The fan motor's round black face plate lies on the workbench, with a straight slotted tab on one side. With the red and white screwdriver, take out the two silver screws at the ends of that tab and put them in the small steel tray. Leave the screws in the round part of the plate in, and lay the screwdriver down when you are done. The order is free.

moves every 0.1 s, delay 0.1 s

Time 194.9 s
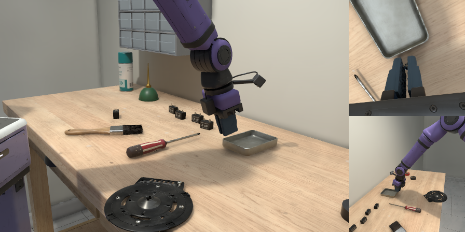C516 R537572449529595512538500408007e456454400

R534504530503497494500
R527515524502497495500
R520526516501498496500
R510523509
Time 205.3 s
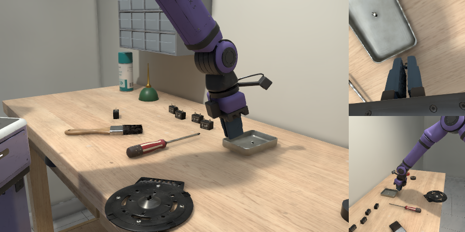C516 R537573444529595512536500407007e457455400

R517526521501498495500
R509523511501499497500
R502512503
R499504500
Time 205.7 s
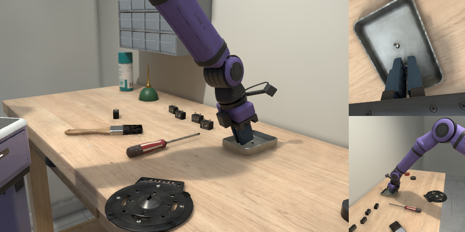C516 R544582452534593514539500408007e461464405

hold
hold
hold
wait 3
R500498498
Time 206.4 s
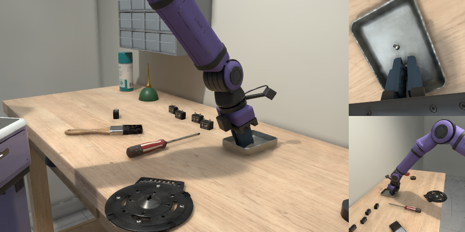C516 R543583452534593515539500408007e461464405

hold
R499499499
hold
R499499500500500500514
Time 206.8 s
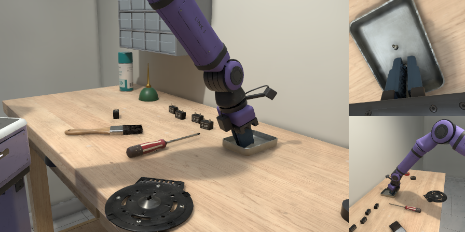C516 R544583452534593515539500408007e461464405

hold
hold
hold
hold
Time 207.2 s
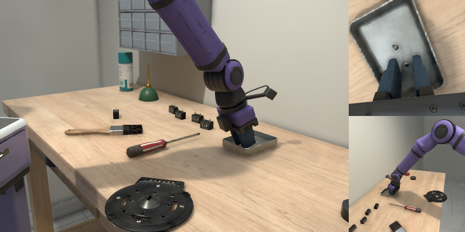C516 R544583452534593515539500408021e461464405

R499497500
R499495500
R499495500500500500503
hold
